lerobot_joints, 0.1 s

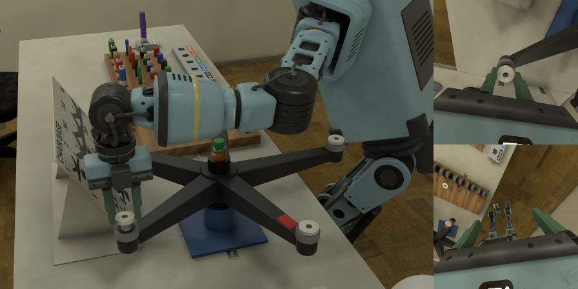R joints 139 35 -73 102 -60 114 -104, 402 -159 455, 0 0 -100, 0 -100 0, 110. L joints 124 109 -94 71 80 -95 -80, 184 801 185, -7 6 -100, -67 -75 0, 36. Torso joints 434. Base. Camera -365 1385 803, 44 -73 -52, -86 -52 0
{"right_j1.pos": 139.5, "right_j2.pos": 34.9, "right_j3.pos": -73.4, "right_j4.pos": 101.6, "right_j5.pos": -60.4, "right_j6.pos": 114.4, "right_j7.pos": -103.6, "right_grip.pos": 100, "left_j1.pos": 124.5, "left_j2.pos": 109.2, "left_j3.pos": -94.4, "left_j4.pos": 71.1, "left_j5.pos": 79.5, "left_j6.pos": -95.5, "left_j7.pos": -80.3, "left_grip.pos": 33, "t1.pos": 434.1, "forward.pos": 0.0, "left.pos": 0.0, "turn_left.pos": 0.0}

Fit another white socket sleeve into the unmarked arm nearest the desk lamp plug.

{"right_j1.pos": 139.4, "right_j2.pos": 34.9, "right_j3.pos": -73.5, "right_j4.pos": 101.6, "right_j5.pos": -60.5, "right_j6.pos": 114.4, "right_j7.pos": -103.7, "right_grip.pos": 100, "left_j1.pos": 125.6, "left_j2.pos": 109.5, "left_j3.pos": -96.7, "left_j4.pos": 68.2, "left_j5.pos": 83.4, "left_j6.pos": -93.2, "left_j7.pos": -83.1, "left_grip.pos": 27, "t1.pos": 434.2, "forward.pos": 0.0, "left.pos": 0.0, "turn_left.pos": 0.0}
